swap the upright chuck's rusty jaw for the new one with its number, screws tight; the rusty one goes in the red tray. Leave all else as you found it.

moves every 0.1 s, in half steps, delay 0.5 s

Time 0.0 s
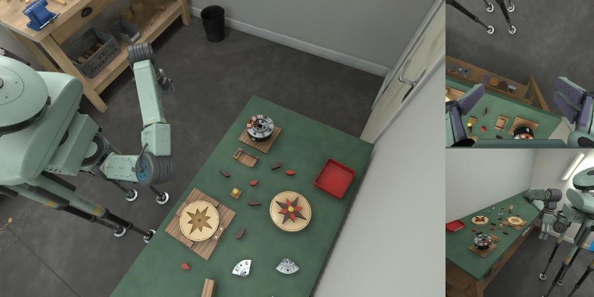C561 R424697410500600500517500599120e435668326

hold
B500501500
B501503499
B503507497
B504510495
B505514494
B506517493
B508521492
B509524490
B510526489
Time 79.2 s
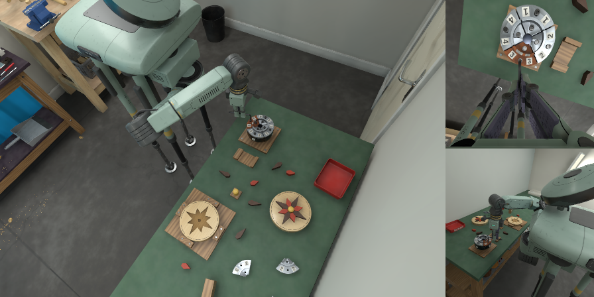C561 R498716410500600500458500409004e422672365

R531500500500588500500e534502494
R519500499500560500500e513488505
R509502498
R502504499500508498500
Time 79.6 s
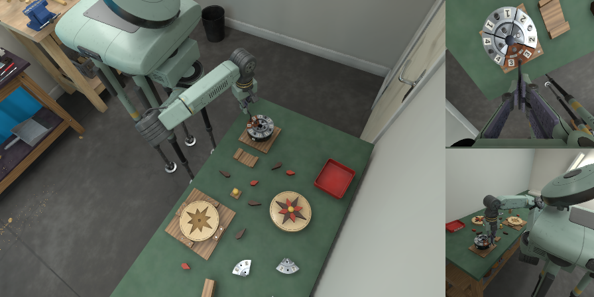C561 R504716415500600500404500471004e433671362

hold
R498504500500500500500
R500506500
R500506500
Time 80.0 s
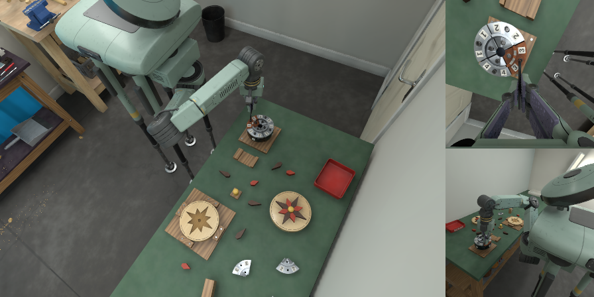C561 R510717415500600500403500526004e437670362

hold
hold
R491500502500474500500
R481500503500446500500
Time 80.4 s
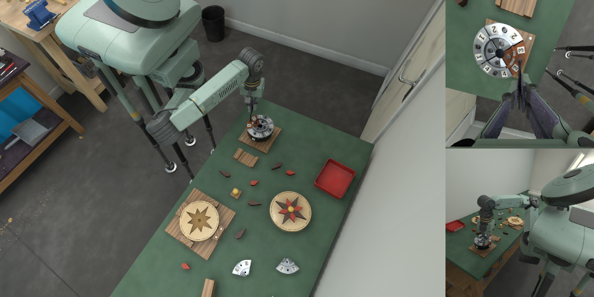C561 R510717415501600500404501527004e437671362

R471500501500418500500e514566468
R464500495500398500500e505566472
R462500486500388502500e476534490
R466500479500386502500e450506504
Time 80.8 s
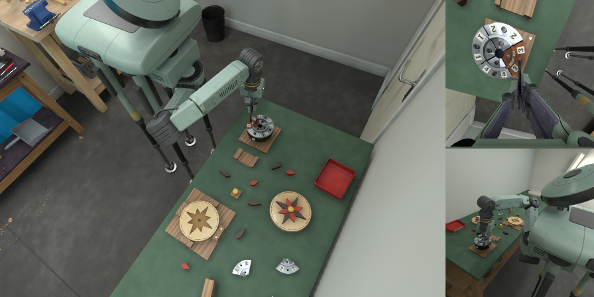C561 R509718415501600500403501525004e437672362

R470500472500384502500e444498509
R477500467498388501500e446496509
R483502463498386500500e452500511
R491502461498388500500e462498511
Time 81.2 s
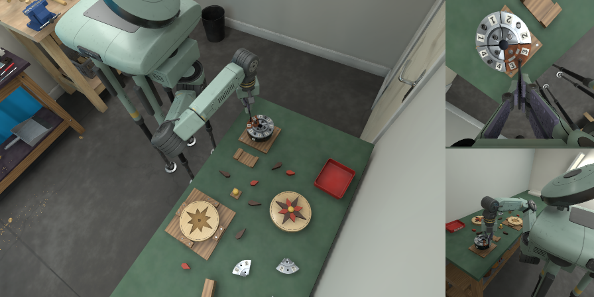C561 R503718415501600500407501464004e436683357

R498500458498384500500e471498509
R508500461498386501500e486496505
R516500463498386500500e497496503
R523500465498384500500e503490503
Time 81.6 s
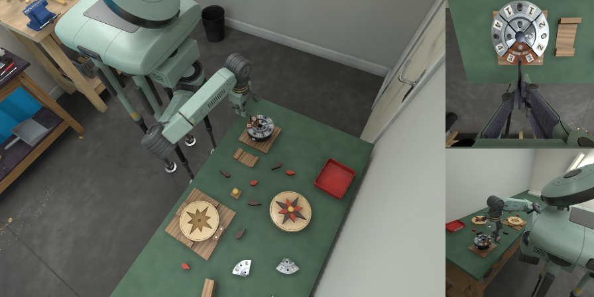C561 R497718409500600501462501408004e425683359

R530500472498386500500e512486501
R536500478498386500500e523488498
R539500485499384498500e535504490
R541500494500388498500e540504489
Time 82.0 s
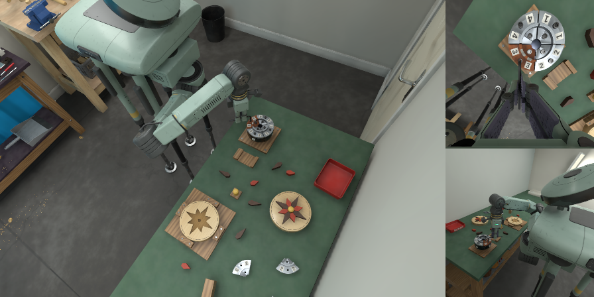C561 R497718401499600501541501409004e422683360

R541500502500386498500e539496493
R539500510500386498500e543500492
R535500517500388498500e545504493
R533500525500386498500e548508491
